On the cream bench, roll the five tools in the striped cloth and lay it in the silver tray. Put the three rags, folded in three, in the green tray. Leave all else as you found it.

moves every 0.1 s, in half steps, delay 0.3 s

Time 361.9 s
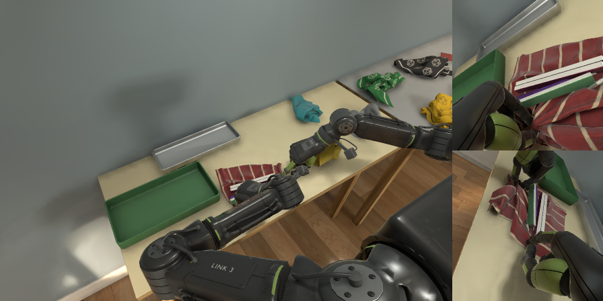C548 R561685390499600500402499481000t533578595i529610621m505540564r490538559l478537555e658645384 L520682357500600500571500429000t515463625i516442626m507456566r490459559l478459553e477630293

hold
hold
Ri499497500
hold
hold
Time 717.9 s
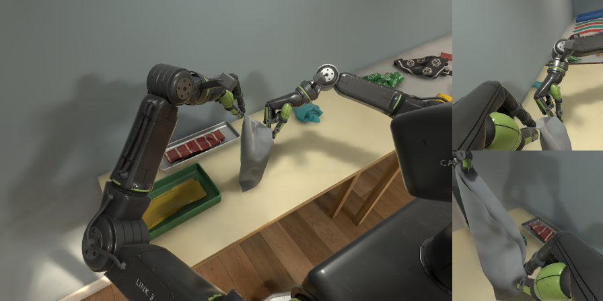C548 R534644396471575441407494537000t515538626i518553626m506545562r490543556l478542551e635619380 L510607378543590510470524408000t514462625i517449626m506455563r490457556l478458551e455616298

R497482497506520502500 L478502489501478498500
R497480495506520500500 L478502489500478500500
R497480495506518500500 L478502489500478500500
R497478497508518500500 L476504488500478500500
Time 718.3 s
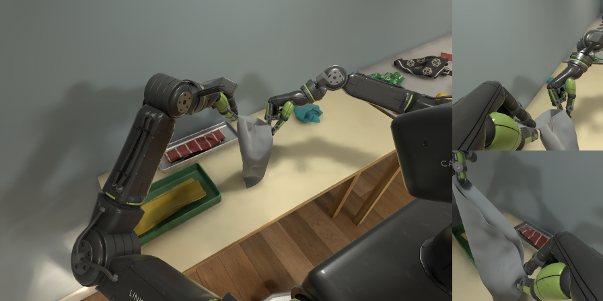C548 R533641396462577448414491549000t515539626i518553626m506545562r490543556l478542551e640617378 L506607376542589517486524404000t513462625i517449626m506455563r490457556l478458551e451617293

R495478496509518499500 L476504488500478500500
R495478496507520498500 L476504488500478500500
R495478496507520498500 L476502488500478500500
R495478494508518496500 L474502488500478500500
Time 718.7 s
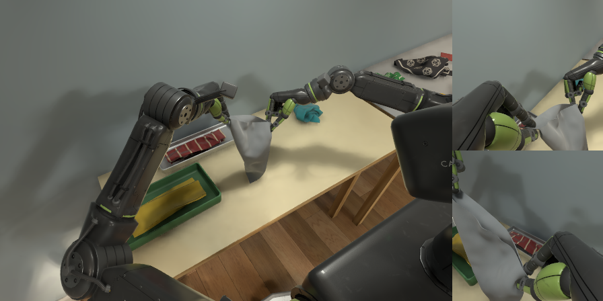C548 R532637396455579458421488561000t515539626i518553626m506545562r490543556l478542551e644614377 L500608374539589524503524403000t513462625i517449626m506455563r490457556l478458551e449618288

R494476494508518494500 L474502490500478500500
R490474493508518494500 L474502490499480502500
R488472492510518495500 L473504487497478501500
R485470493510518495500 L473504487499478502500
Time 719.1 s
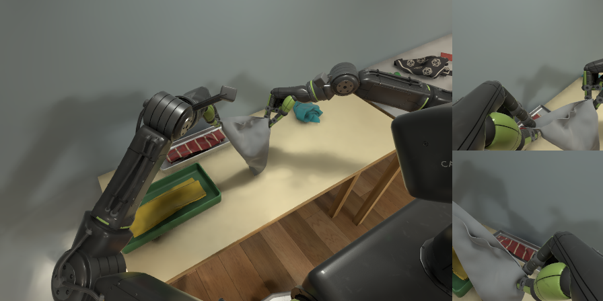C548 R531632396452582469430486570000t515539626i518553626m506545562r490543556l478542551e645610377 L495609373535589530519524405000t513462625i517449626m506455563r490457556l478458551e447618284

R484468491510518495500 L471504487499478502500
R480466490510518495500 L469504486499480502500
R478466489511518493500 L469504486499480504500
R476466488511518491500 L469502486499478504500
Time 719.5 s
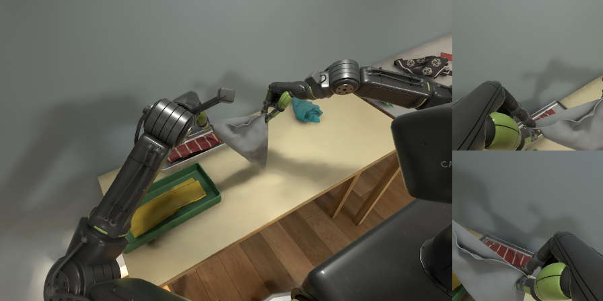C548 R528626395452586481440483578000t515539626i518553626m506545562r490543556l478542551e642608379 L489611371529589535534524409000t513462625i517449626m506455563r490457556l478458551e446618281

R477466486511518491500 L466502487499478504500
R479468487511516493500e453474515 L470502488499482504500
R482472490510514495500e455474511 L478502489499486502500
R487478494508510496500e466480508 L484502491499488502500e496496492
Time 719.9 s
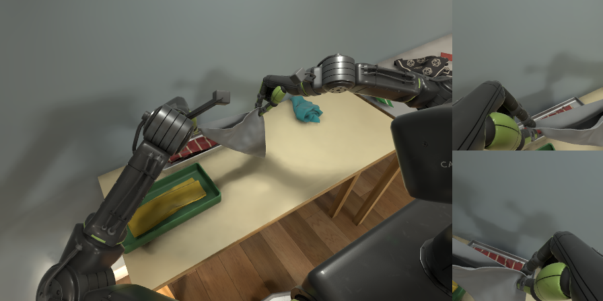C548 R523619394455589495450479584000t514539626i518553626m506545562r490543556l478542551e633604383 L481612368521590538548524416000t513462625i517449626m506455563r490457556l478458551e444618278

R494484494506508495500 L487500494499492502500
R499488497 L493496496499496502500
hold
L501498498
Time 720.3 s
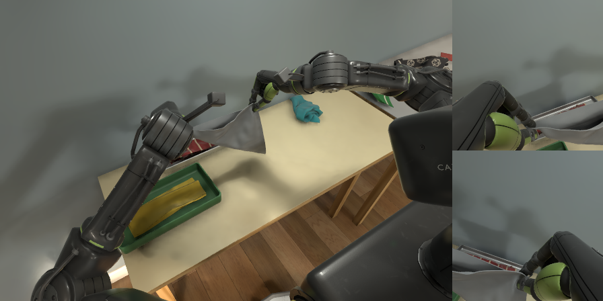C548 R519614392458591505457476587000t514539626i518553626m506545562r490543556l478542551e623599385 L476612367516590540556525421000t513462625i517449626m506455563r490457556l478458551e443617276

R503498499
hold
hold
hold
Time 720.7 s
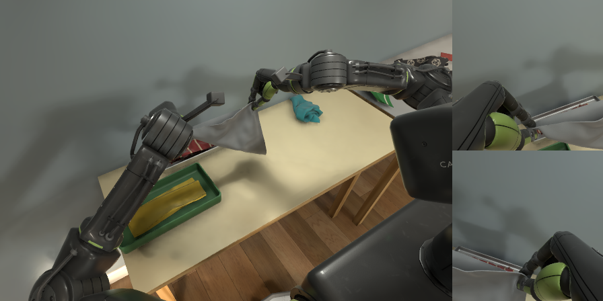C548 R519614392459591506458475587000t514539626i518553626m506545562r490543556l478542551e621598386 L476613366515591539557524422000t513462625i517449626m506455563r490457556l478458551e443617276

hold
hold
hold
hold
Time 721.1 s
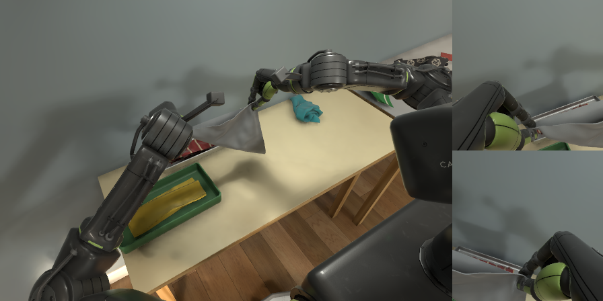C548 R519614392459591506458475587000t514539626i518553626m506545562r490543556l478542551e621598386 L475613366515591539557524422000t513462625i517449626m506455563r490457556l478458551e443617276

hold
hold
hold
hold
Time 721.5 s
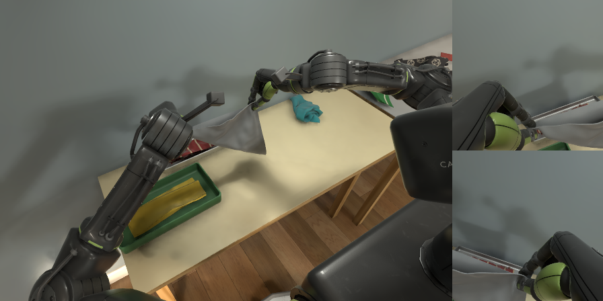C548 R519614392459591506458475587000t514539626i518553626m506545562r490543556l478542551e621598386 L475613366515591539557524422000t513462625i517449626m506455563r490457556l478458551e443617276

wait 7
Lt504480493i503518493m500500501
Lt505474489i505524488
hold
Lt504473489i504524488
Lm500500499
hold
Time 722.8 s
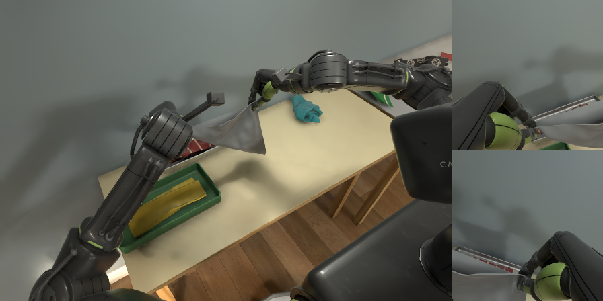C548 R519614392459591506458475587000t514539626i518553626m506545562r490543556l478542551e621598386 L475613366515591539557524422000t513462625i517449625m506455563r490457556l478458551e443617276

hold
R504498499t502513496i500487496
Ri500488496
R504498499t501512496i500489496m500500501
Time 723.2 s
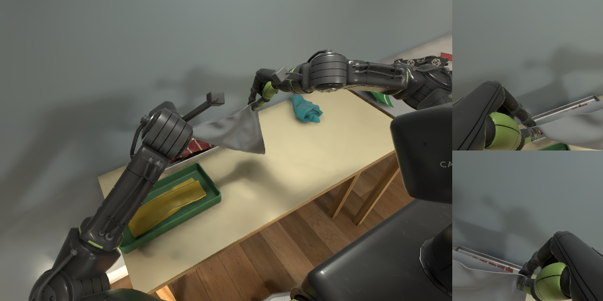C548 R519614392459591506458475587000t514539626i518553626m506545562r490543556l478542551e621598386 L475613366515591539557524422000t513461625i517449625m506455563r490457556l478458551e443617276

R506498502l500500501
Rt502511497i501490497m500500502r500500501
R506496502
Rm500499501r500500501l501499501
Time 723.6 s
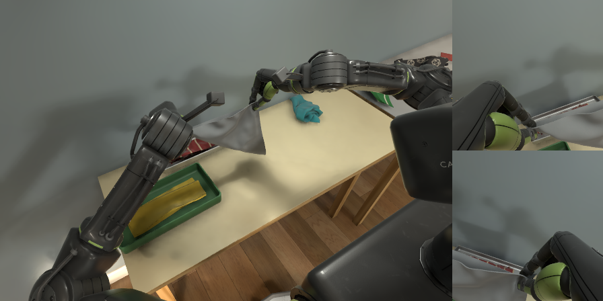C548 R519614393459591506458475587000t513539625i516553626m506545563r490543556l478542551e622598386 L476613366515591539557524421000t513461625i517449625m506455562r490457556l478458551e443617276

R506498500m500499501r500500501
R506498502
R506496502m500500501
R508496502l500500501
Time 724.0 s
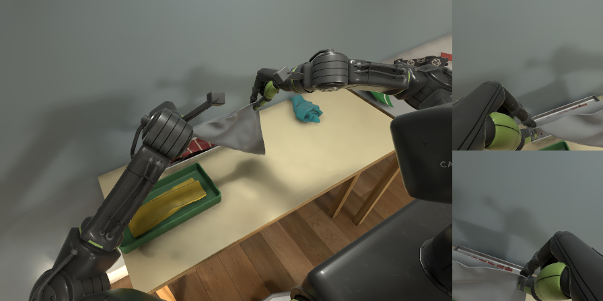C548 R520614393459591506458475587000t513539625i516554626m506545565r490542557l478541552e622598385 L476613367515591539557524421000t513461625i517449625m506455562r490457556l478458551e443617276

Rr500500501
R508496502
hold
R508498502t502510497
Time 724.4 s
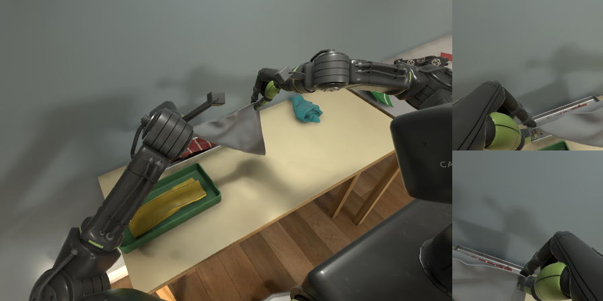C548 R520614393459591506458475587000t513539626i516554626m506544566r490542558l479541553e623598385 L476613367516591539557524421000t513461625i517450625m506455562r490457556l478458551e443617276

R507498504
R507496504
hold
hold
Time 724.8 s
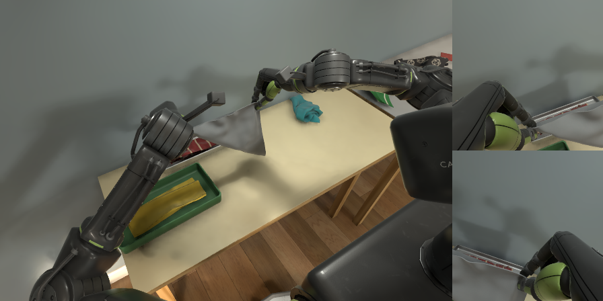C548 R521614393459591506458475587000t513539626i516553626m506544566r490542559l478541553e624598385 L476613367516591539557524421000t512461625i517450625m506455562r490457556l478458551e443617276

hold
hold
hold
hold
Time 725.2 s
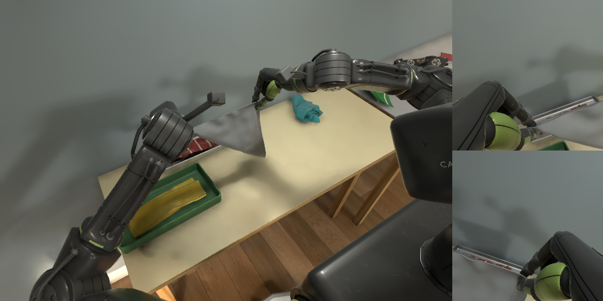C548 R521614394459591506458475587000t514538626i516553626m506544566r490542559l478541553e624598385 L476613367516591539557524421000t512460625i517450625m506455562r490457556l478458551e443617276

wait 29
Lt505476490i504522490
Lt505479491i503519491
Lt505480493i503517493
Lt504480493
Lt504481494i502515493
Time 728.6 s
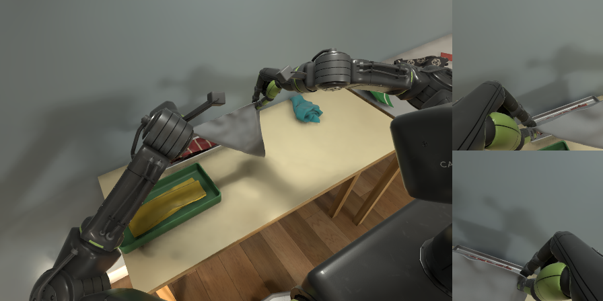C548 R521614394459591506458475587000t514538626i516553626m506544566r490542559l478541553e624598385 L476613367516591539557524421000t512461625i517451625m506455562r490457556l478458551e443617276

Lt504481494
Lt504482494i502514494
hold
R506500502497500501500 L506496500500502500500t504484495
R511504504497498503500 L515494505500504500500t505485495
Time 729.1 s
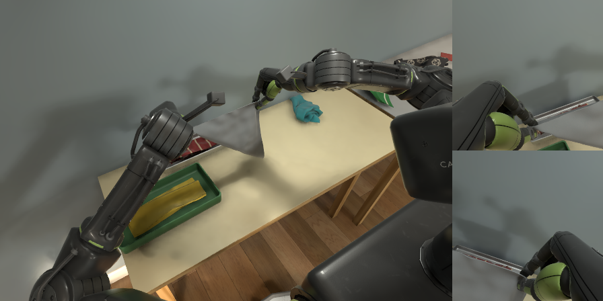C548 R521614394459591506458475587000t514538626i516553626m506544566r490542559l478541553e624598385 L476613367515591539557524421000t513459625i520450625m506455562r490457556l478458551e443617276

R519510506494496505500 L526492510501508498500i502514494
R525518506489494507500 L536490513501514496500
R530526505486492510500 L545486516504518495500
R530534505486490512500 L553484517504520495500
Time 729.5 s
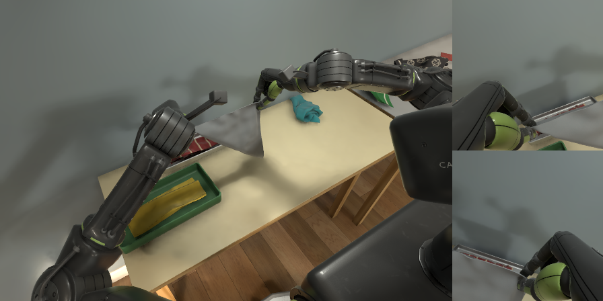C548 R523615394458590504457476587000t514538626i516553626m506544566r490542559l478541553e626599385 L478612368517591539555524420000t511459625i517450625m506455562r490457556l478458551e444617277

R532540506483488514500 L553486517502522494500
R532546504483486514500 L550488516502524492500
R530546503483486515500 L544488512502522492500
R525544501483486515500 L543488509502522494500
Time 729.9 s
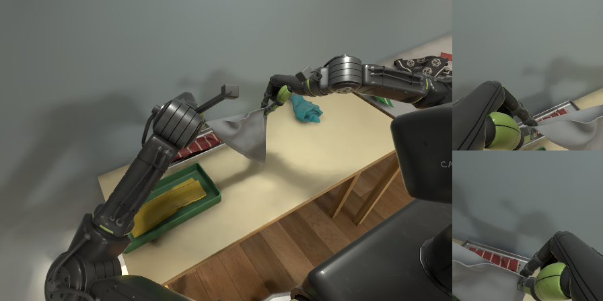C548 R528620395452588493454481587000t513538626i516553626m506544566r490542559l478541553e637604382 L487610371524589538546524415000t512459625i519450625m506455562r490457556l478458551e446617283

R521544500483486514500 L541488511502522494500
R516542497483486514500 L539490510502522494500
R511538493481486513500 L537490510502524494500
R506534489482486511500 L535490509501524496500
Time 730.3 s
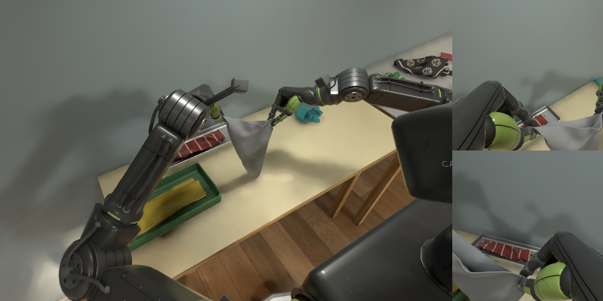C548 R535632396444579474446488583000t513538626i516553626m506544566r490542559l478541553e649609375 L499608375536587533530523407000t512459625i519450625m506455562r490457556l478458551e449617288

R502532488484486510500e501512496 L535490509501524496500
R498532485484484510500e496514499 L534490506499524496500
R495530484484484512500 L533490508499526496500
R491528482484486512500 L531492508501526496500
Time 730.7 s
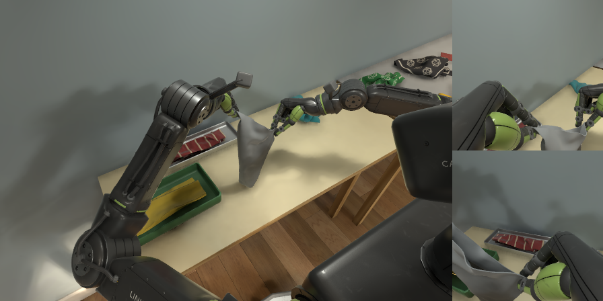C548 R537640395441570460439493579000t514538626i516553626m506544566r490542559l478541553e653612372 L506606377543586527516523404000t511459625i519450625m506455562r490457556l478458551e451618292

R488524479487486508500 L527492506501524496500
R487518481489488507500 L520492504501520496500
R488514484490490505500 L515494500501516498500
R492508487493492502500 L511496499501512498500
